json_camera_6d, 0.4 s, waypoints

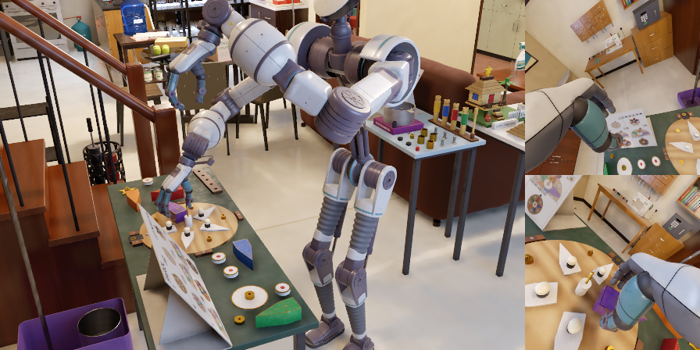R -322 127 1981, 3 90 43, -77 29 -57, 73, tips 21 10 153, 30 104 154, 6 104 154. L -212 -215 1495, 4 90 44, 77 -30 56, 50, tips 22 -23 153, 30 -93 155, 6 -93 154. Camera 1819, -3 -90 -43
{"right": {"position": [-0.322, 0.127, 1.981], "rotation": [0.636, 0.315, -0.705, -0.771, 0.291, -0.566], "gripper": 0.073, "thumb": [0.021, 0.010, 0.153], "index": [0.030, 0.104, 0.154], "middle": [0.006, 0.104, 0.154]}, "left": {"position": [-0.212, -0.215, 1.495], "rotation": [-0.636, -0.318, 0.703, 0.771, -0.305, 0.559], "gripper": 0.050, "thumb": [0.022, -0.023, 0.153], "index": [0.030, -0.093, 0.155], "middle": [0.006, -0.093, 0.154]}}

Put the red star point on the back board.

{"right": {"position": [-0.331, 0.067, 2.007], "rotation": [0.841, 0.208, -0.499, -0.540, 0.378, -0.752], "gripper": 0.077, "thumb": [0.021, 0.009, 0.153], "index": [0.030, 0.106, 0.154], "middle": [0.006, 0.107, 0.155]}, "left": {"position": [-0.211, -0.214, 1.495], "rotation": [-0.636, -0.316, 0.704, 0.771, -0.300, 0.562], "gripper": 0.051, "thumb": [0.022, -0.022, 0.154], "index": [0.030, -0.094, 0.154], "middle": [0.006, -0.093, 0.155]}}
